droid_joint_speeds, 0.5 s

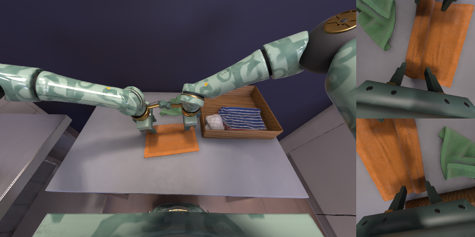R joints 114 9 -130 99 -106 56 -22, 483 -38 878, 19 5 -98, 98 10 19, 48. L joints 105 35 -120 113 89 -61 15, 468 114 878, 21 -18 -96, -98 -9 -19, 48. Torso joints 310. Base. Head 0 52. Camera 152 0 1338, 62 0 -79, 0 -100 0

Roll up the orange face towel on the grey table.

[-0.23, -0.14, 0.13, -0.81, 0.72, 0.57, -1.17, 0.47, -0.12, -0.14, 0.14, -0.68, 1.09, -0.28, -0.79, 0.47, 0.000, 0.000, 0.000, 0.000, 0.00, 0.00]
